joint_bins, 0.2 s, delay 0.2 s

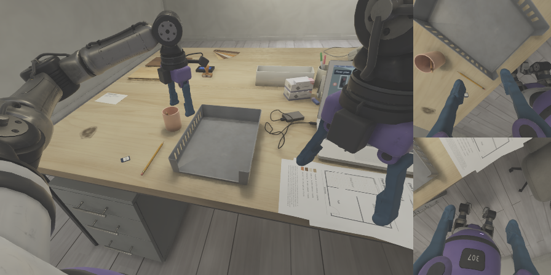R joints 107 6 -87 85 -74 96 -101, 444 31 277, 0 0 -100, 0 -100 0, 100. L joints 52 83 -38 109 90 -106 33, 391 478 207, 0 0 -100, 15 -99 0, 71. Torso joints 164. Camera 206 -53 519, 34 71 -62, 87 -49 -8

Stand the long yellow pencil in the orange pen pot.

128 128 128 128 128 128 128 255 116 149 114 128 135 159 139 108 128
